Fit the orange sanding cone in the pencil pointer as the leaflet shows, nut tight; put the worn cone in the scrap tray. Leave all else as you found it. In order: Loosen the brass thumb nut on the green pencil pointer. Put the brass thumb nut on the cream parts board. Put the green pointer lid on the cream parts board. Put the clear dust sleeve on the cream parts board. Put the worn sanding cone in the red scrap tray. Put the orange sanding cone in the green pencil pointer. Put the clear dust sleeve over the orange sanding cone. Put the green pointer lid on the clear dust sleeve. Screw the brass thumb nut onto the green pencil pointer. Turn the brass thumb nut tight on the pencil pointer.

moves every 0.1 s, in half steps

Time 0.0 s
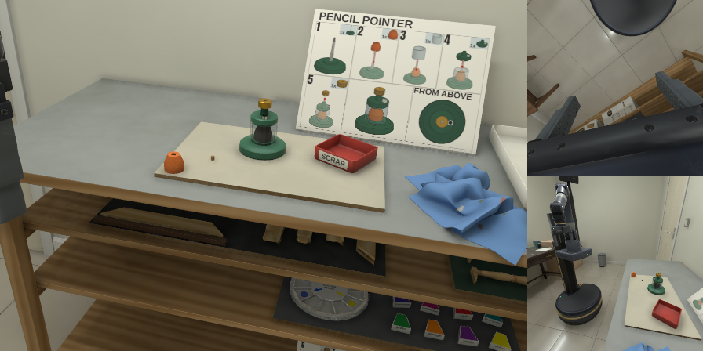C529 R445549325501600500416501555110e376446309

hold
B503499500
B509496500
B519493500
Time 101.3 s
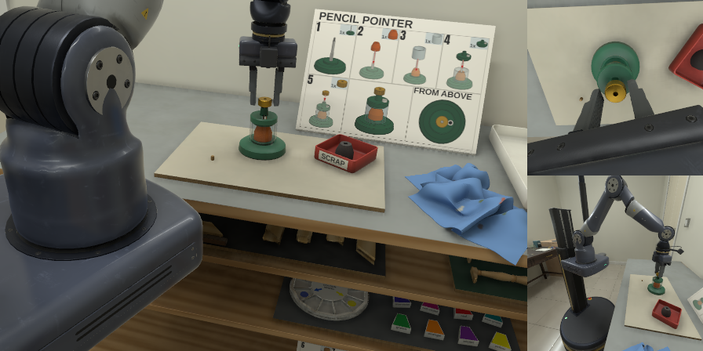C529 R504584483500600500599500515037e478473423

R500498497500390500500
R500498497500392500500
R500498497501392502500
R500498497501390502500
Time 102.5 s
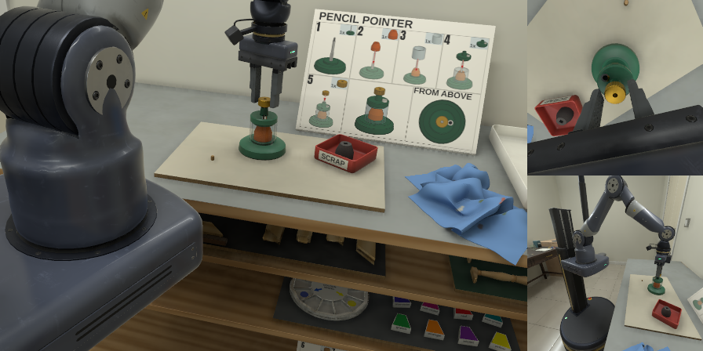C529 R504584483500600500417500556037e478473423

R500498497501390502500
R500498497500390500500
R499498498500388500500
R500498500501388502500
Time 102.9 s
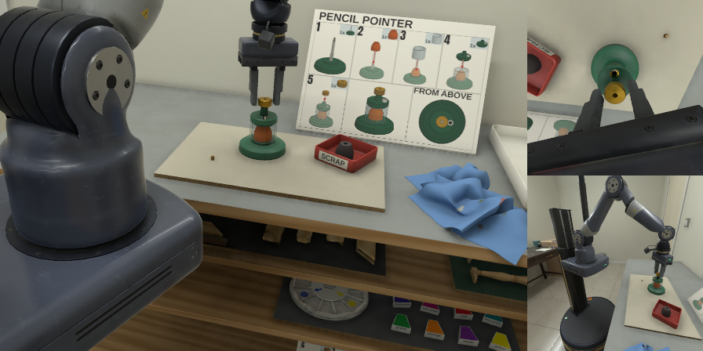C529 R504584483500600500403500477037e478473423

R502498499501388502500
R500498497500390500500
R499498498502392499500
R499498498501390502500
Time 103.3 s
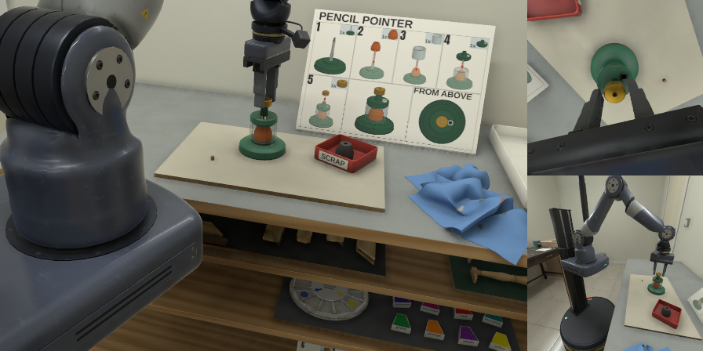C529 R504584483500600500452500412037e478473423

R500498497501390502500
R500498497500392500500
R500498497502388499500
R499498498501388502500
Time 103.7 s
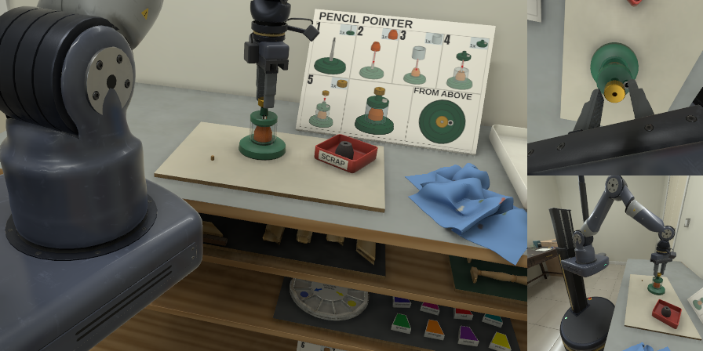C529 R504584483500600500543500410037e478473423

R500498497501400502500
R502500499500436500500
R500498497500478500500
R499498498
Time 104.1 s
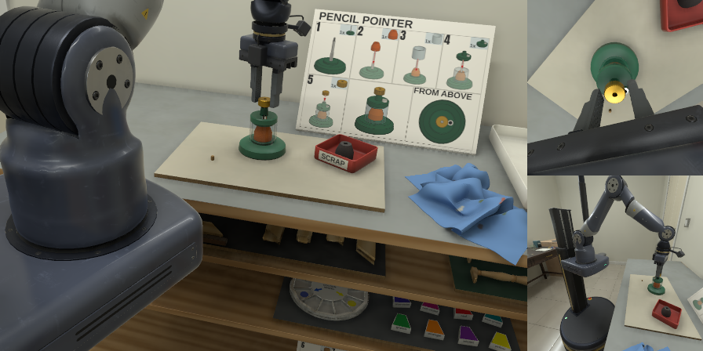C529 R504584483500600500580500440037e478473423

R500498497500500500463
hold
hold
hold
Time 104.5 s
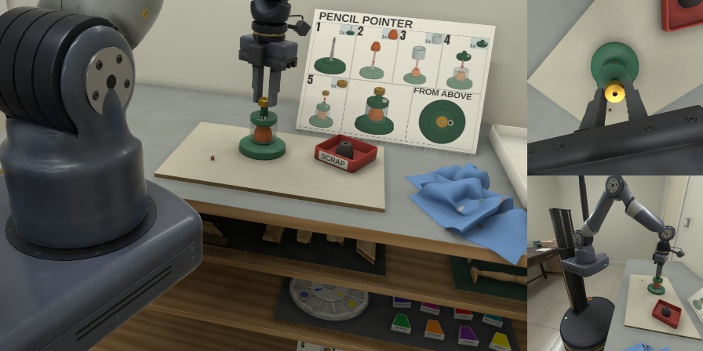C529 R504584483500600500580500440027e478473423

R500498497502508499500
R500498497502546499500
R500498497500588500500
R500498497500608500500
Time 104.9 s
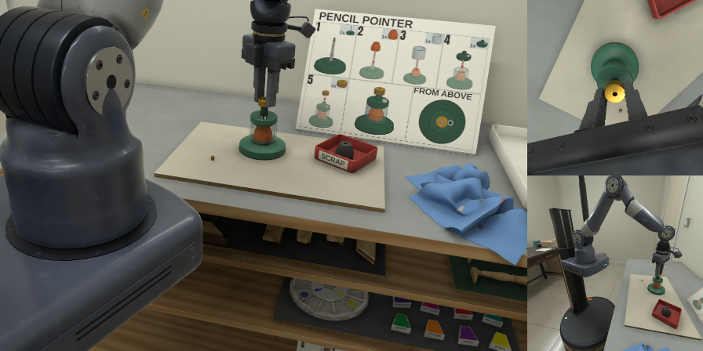C529 R504584483500600500556500417027e478473423

R500498497500610500500
R500498497499610498500
R500498497499612498500
R500498497500610500500
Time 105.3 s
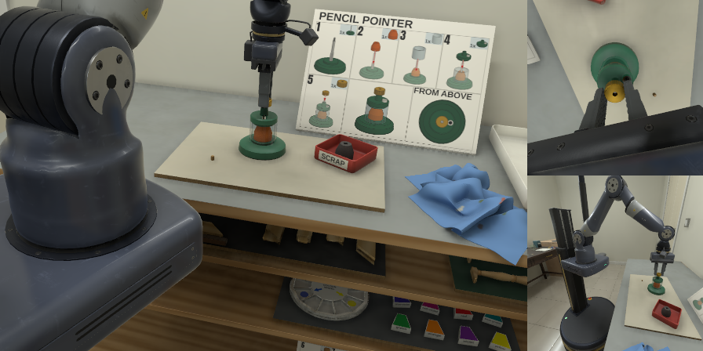C529 R504584483500600500476500403027e478473423

R500498497500610500500
R500498497499608498500
R500498497499608498500
R500498497500612500500
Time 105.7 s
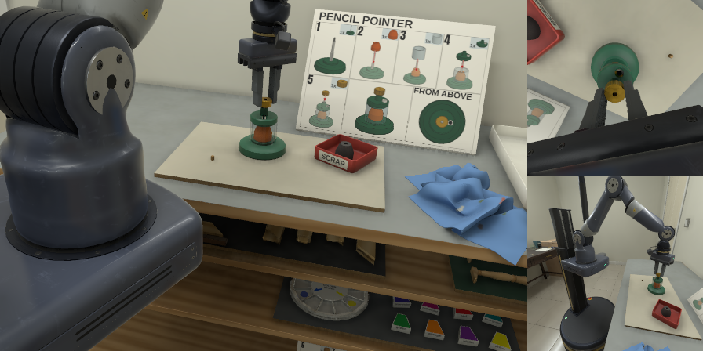C529 R504584483500600500412500452027e478473423

R500498497500610500500
R499498496500610500500
R499498496500610500500
R499498496497612500500
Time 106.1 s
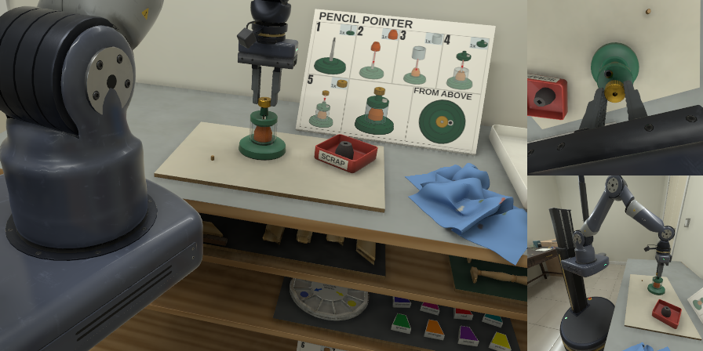C529 R504584483500600500406500533027e478473423

R499498496497610500500
R499498496500610500500
R499498496499610498500
R499498496499610498500
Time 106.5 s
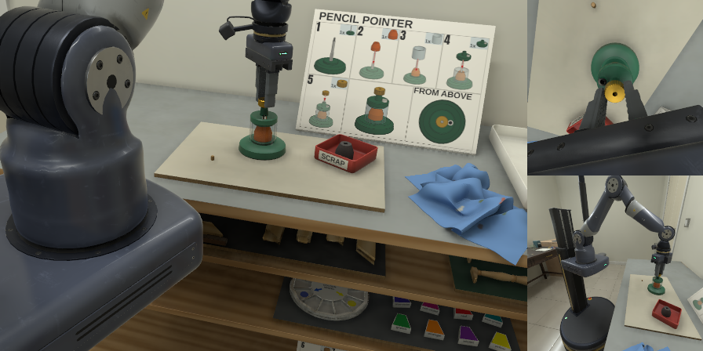C529 R504584483500600500461500592027e478473423

R499498496500610500500
R498498497498608501500
R499498498497608500500
R499498498499610498500
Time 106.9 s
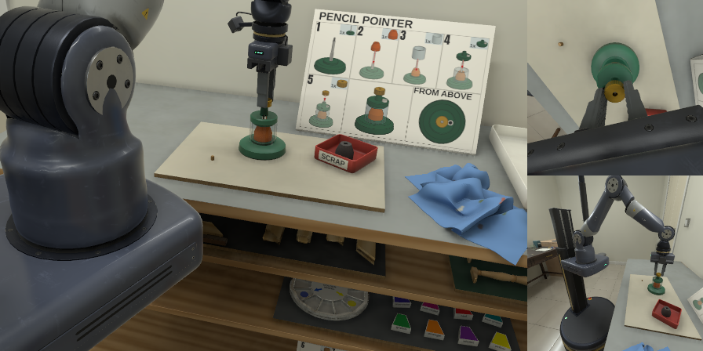C529 R504584483500600500542500591027e478473423

R499498498500610500500
R499498498500610500500
R499498498500610500500
R499498498500612500500
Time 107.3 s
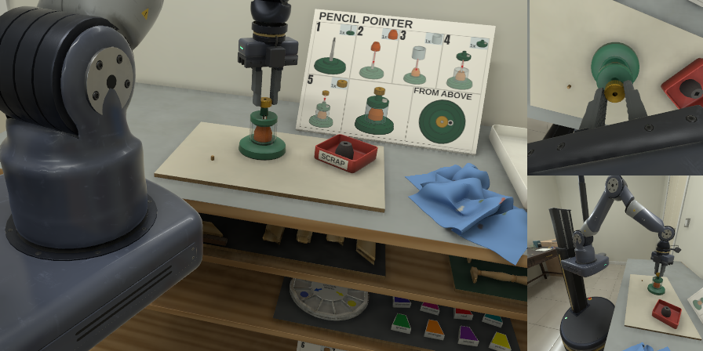C529 R504584483500600500595500531027e478473423

R499498498500604500500
R500498497500562500500
R500498497500522500500
hold
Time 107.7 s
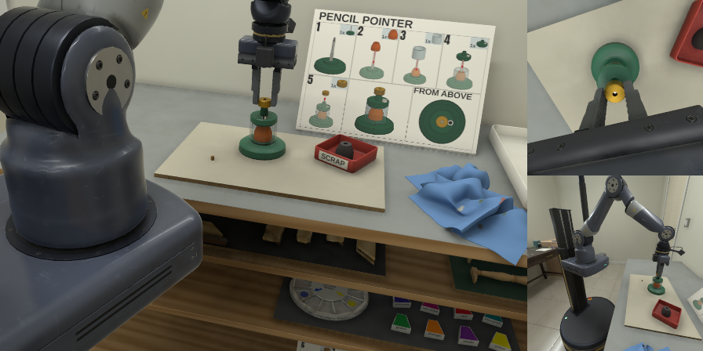C529 R504584483500600500598500481027e478473423

hold
R499498498500500500510
hold
hold
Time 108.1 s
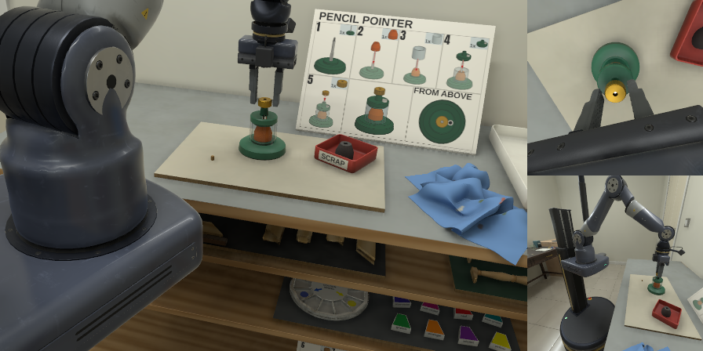C529 R504584483500600500598500481037e478473423

hold
R500500497500492500500
R500500497500454500500
R500498497500412500500
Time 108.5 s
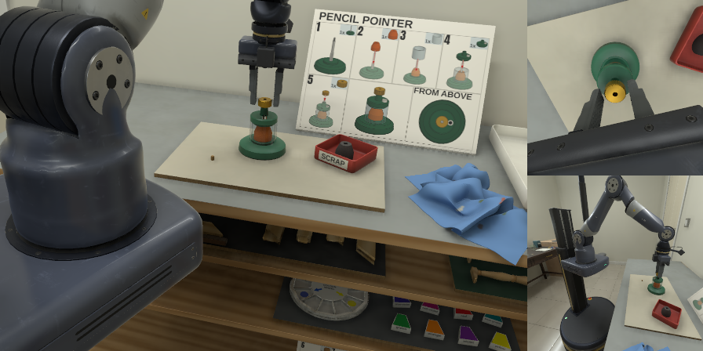C529 R504584483500600500600500496037e478473423

R500498497500394500500
R500498500501392502500
R500498500501390502500
R500498497501390502500
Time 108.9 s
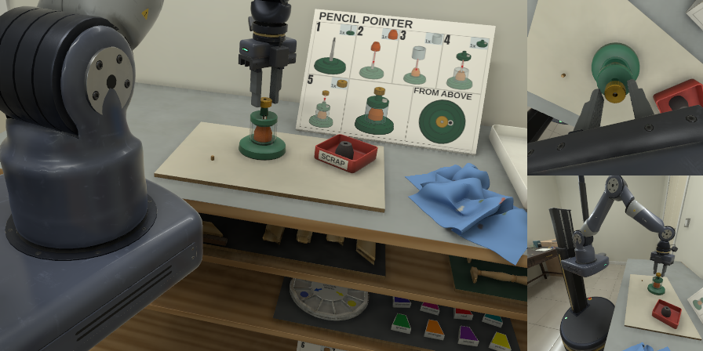C529 R504584483500600500571500570037e478474423

R500498497500390500500
R500498497500390500500
R499498498501390502500
R500498497501392502500
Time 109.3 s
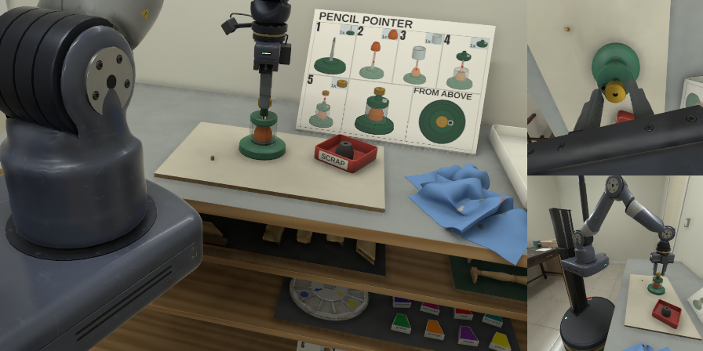C529 R504584483500600500496500600037e478473423

R500498497500390500500
R500500497500390500500
R499500498501390502500
R499498498501392502500
